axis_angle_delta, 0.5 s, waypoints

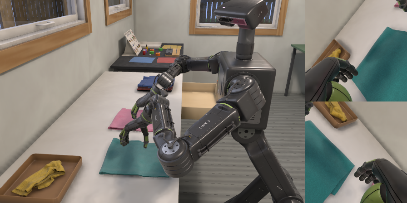R 443 -124 940, 1 -5 -100, 97 24 0, 70, tips 15 4 124, 21 89 125, 4 89 125, -12 90 122, -28 92 108. L 441 110 936, 1 7 -100, -97 25 1, 70, tips 15 -4 124, 21 -89 125, 4 -89 125, -12 -89 122, -27 -91 109. Base. Camera 238 1088 1534, 12 -92 -38, -99 -13 0

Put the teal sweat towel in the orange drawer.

right position: -0.1 -0.1 0.0; rotation: 0.98 -0.08 0.18 0.1; gripper: 7.0; thumb: 0.0 0.0 0.0; index: 0.0 0.0 0.0; middle: 0.0 0.0 0.0; ring: 0.0 0.0 0.0
left position: -0.1 -0.1 0.1; rotation: 0.98 -0.20 -0.05 0.1; gripper: 7.0; thumb: 0.0 0.0 0.0; index: 0.0 0.0 0.0; middle: 0.0 0.0 0.0; ring: 0.0 0.0 0.0; little: 0.0 0.1 0.0
base: 0.4 1.0 0.0
